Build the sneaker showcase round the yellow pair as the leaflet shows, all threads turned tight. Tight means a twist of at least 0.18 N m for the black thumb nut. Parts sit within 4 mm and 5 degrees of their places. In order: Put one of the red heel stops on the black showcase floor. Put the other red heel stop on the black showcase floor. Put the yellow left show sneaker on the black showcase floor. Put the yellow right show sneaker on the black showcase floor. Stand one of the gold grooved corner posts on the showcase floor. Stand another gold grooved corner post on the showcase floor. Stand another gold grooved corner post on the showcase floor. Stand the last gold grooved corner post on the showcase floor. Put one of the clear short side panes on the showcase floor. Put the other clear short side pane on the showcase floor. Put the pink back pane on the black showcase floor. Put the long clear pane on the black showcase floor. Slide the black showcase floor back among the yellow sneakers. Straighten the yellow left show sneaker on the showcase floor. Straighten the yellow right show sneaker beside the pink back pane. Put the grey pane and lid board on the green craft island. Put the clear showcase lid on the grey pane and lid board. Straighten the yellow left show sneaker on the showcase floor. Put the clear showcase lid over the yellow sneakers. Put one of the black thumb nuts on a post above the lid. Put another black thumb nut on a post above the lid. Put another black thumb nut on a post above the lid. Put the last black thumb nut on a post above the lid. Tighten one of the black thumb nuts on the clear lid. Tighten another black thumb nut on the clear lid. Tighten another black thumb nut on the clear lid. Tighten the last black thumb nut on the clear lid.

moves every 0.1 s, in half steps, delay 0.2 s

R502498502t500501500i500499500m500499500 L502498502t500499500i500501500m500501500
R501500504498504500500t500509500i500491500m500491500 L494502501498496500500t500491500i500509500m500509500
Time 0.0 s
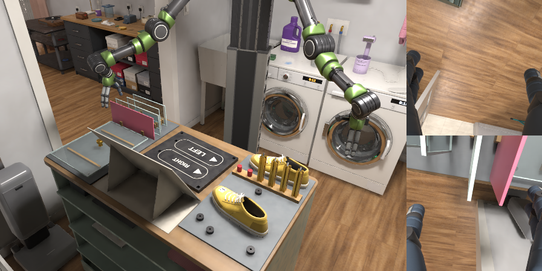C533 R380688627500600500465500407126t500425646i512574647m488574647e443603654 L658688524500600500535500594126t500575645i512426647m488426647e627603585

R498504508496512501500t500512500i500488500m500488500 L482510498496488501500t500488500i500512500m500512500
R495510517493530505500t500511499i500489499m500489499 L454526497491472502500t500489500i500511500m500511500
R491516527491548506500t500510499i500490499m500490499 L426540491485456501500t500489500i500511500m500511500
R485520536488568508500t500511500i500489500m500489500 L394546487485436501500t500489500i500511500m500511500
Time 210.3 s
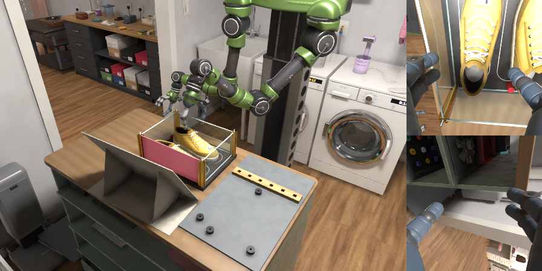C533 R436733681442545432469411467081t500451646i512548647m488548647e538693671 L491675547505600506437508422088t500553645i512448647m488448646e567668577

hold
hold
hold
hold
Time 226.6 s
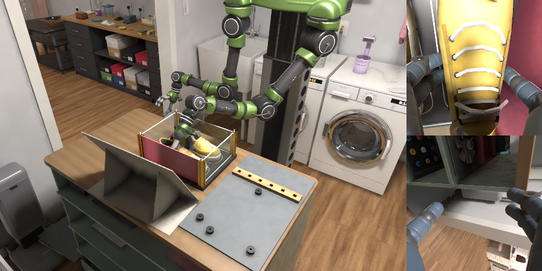C533 R436733681442545432469411467081t500451646i512548647m488548647e538693671 L478702523490599487441484421069t500543645i512455647m488458647e572671574

Lm500516498
hold
L502494498
L504490501
L504488501t500480496i500520497m500517497
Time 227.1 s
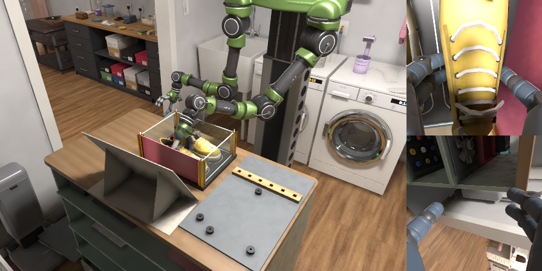C533 R436733681442545432469411467081t500451646i512548647m488548647e538693671 L478703523490599487441484421062t500538645i512458647m488461647e572671574

L505488503500498500500
L507492505500494500500
L509496508500492500500
L509500508t500483497i500517497m500514498
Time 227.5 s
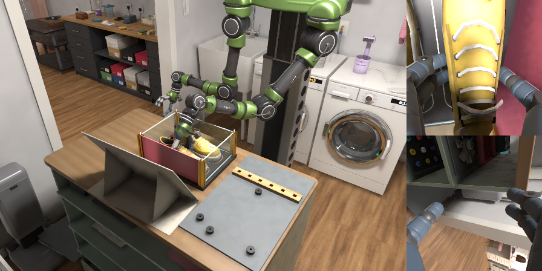C533 R436733681442545432469411467081t500451646i512548647m488548647e538693671 L478702523490599487441484421057t500536645i512461647m488463646e572671574

L507502505t500486497i500515497m500511498
L506502501t500489499i500511499m500508499
Lt500493499i500508499m500506499
Lt500496500i500506500m500504500
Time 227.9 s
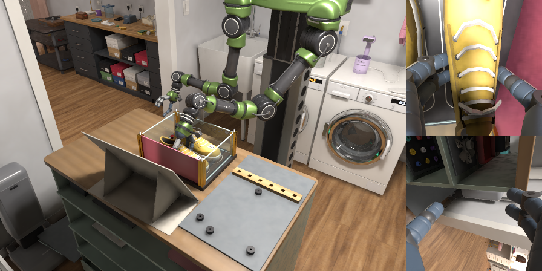C533 R436733681442545432469411467081t500451646i512548647m488548647e538693671 L479702525491599487444484419054t500534645i512463647m488465646e573672575

Lt500498500i500505499m500502500
Lt500499500i500504499m500501500
Lt500499500i500503500
L502498500t500499500i500502500m500501500
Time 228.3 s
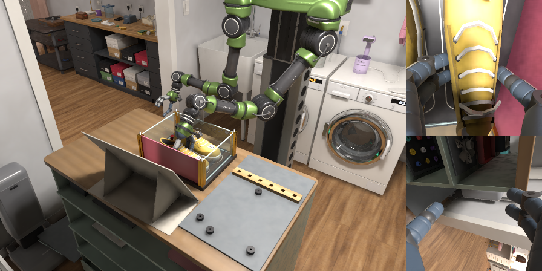C533 R436733681442545432469411467081t500451646i512548647m488548647e538693671 L479702524491599487444484419055t500535645i512462647m488465647e573672575

L502496500t500499500i500501500m500501500
Lt500501500i500499500m500499500
Lt500502500i500498500m500498500
L502496500t500503500i500497500m500496500
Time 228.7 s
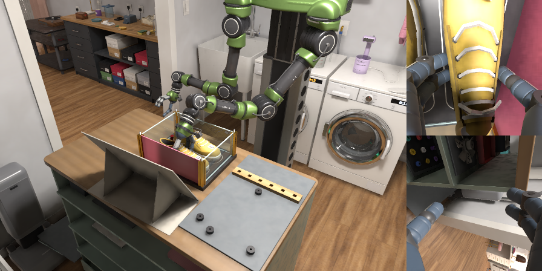C533 R436733681442545432469411467081t500451646i512548647m488548647e538693671 L479702524491599487444484419058t500537645i512461647m488464647e573672575

Lt500508500i500493500m500492500
Lt500512500i500490500m500489500
Li500494500
Lt500505500
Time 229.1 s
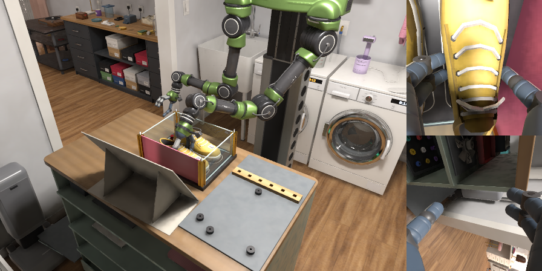C533 R436733681442545432469411467081t500451646i512548647m488548647e538693671 L479702524491599487444484419069t500543646i512456647m488458647e573672575

hold
L504492501
L504480501
L504462501
L502444500
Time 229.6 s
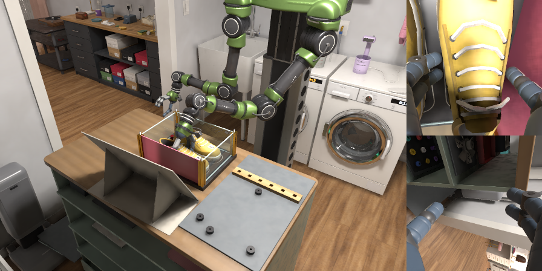C533 R436733681442545432469411467081t500451646i512548647m488548647e538693671 L479702524491599487444484419082t500550646i512452647m488451647e573672575

L502432500
L502422500
L500412500
L496404501
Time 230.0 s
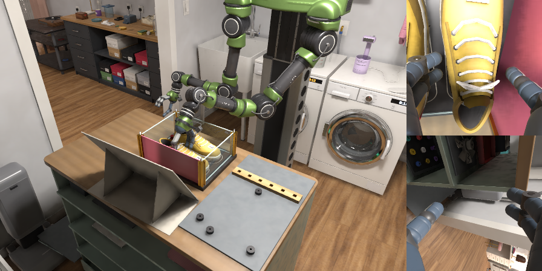C533 R436733681442545432469411467081t500451646i512548647m488548647e538693671 L479694525491599487444484419082t500550646i512452647m488451647e571670574

L502402500
L519408498500496500500
L555426493502490498500
L595450486502480498500
